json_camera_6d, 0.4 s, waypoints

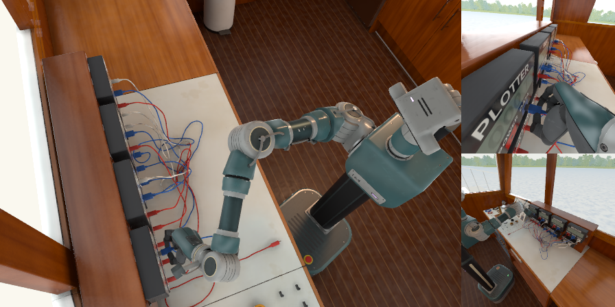R -180 279 957, -58 50 65, -32 -87 38, 4, tips 18 33 106, 19 59 108, 6 45 63, -10 43 56, -22 42 51. Base. Camera 1985, 8 -46 -89
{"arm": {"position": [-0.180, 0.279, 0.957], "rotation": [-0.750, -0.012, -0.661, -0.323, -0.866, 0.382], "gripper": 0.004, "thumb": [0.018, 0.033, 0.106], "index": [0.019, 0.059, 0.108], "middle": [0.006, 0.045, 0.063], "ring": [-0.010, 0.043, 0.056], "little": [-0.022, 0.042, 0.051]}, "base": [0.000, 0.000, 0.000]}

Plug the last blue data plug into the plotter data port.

{"arm": {"position": [-0.182, 0.281, 0.956], "rotation": [-0.750, -0.012, -0.661, -0.323, -0.866, 0.382], "gripper": 0.000, "thumb": [0.019, 0.046, 0.099], "index": [0.022, 0.044, 0.099], "middle": [0.006, 0.045, 0.064], "ring": [-0.010, 0.042, 0.056], "little": [-0.022, 0.042, 0.051]}, "base": [0.000, 0.000, 0.000]}
